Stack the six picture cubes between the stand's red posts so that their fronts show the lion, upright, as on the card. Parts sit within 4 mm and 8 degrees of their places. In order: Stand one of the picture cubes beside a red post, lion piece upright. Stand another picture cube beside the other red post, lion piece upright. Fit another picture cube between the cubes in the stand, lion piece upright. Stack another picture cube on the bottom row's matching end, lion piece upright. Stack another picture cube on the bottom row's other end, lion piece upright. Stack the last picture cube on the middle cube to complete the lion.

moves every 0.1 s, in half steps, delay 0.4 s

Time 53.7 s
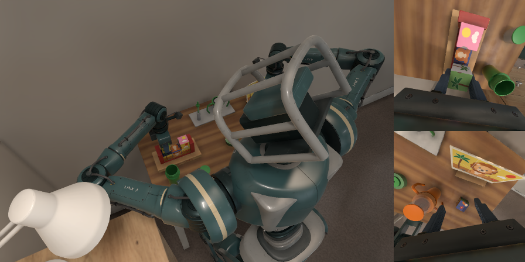C552 R568709460500600500543500590068e636648429 L452719398499600500537500407039e416663333

hold
L500502498500500500517
hold
hold
hold
hold
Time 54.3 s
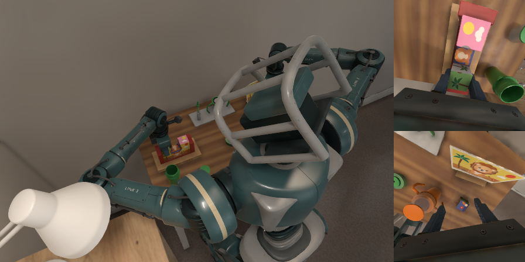C552 R568709460500600500543500590068e636648429 L452723398499600500537500407039e416665332

hold
R505506497500512500500 L500484502
R517520493500532500500 L498458502
R528534486500552502500 L482434502500500500512e495462493
R537546480500570500500e531520473 L451420502e495458483
R542556477500578500500e535518469 L423428503
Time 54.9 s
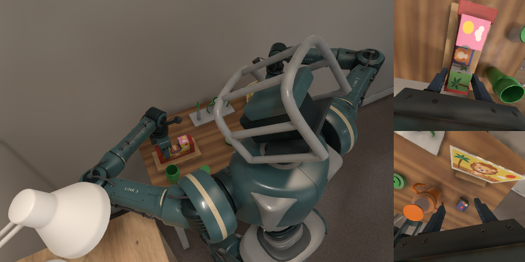C552 R568709460500600500544500590068e636648429 L452723398499600500537500407056e416665332

R540564478500580500500e535522469 L399452504
R531574484498562500500e521526482 L391488504
R515580493500530500500 L393522505500500502500
R504574499 L411542504
R500554500 L437542500
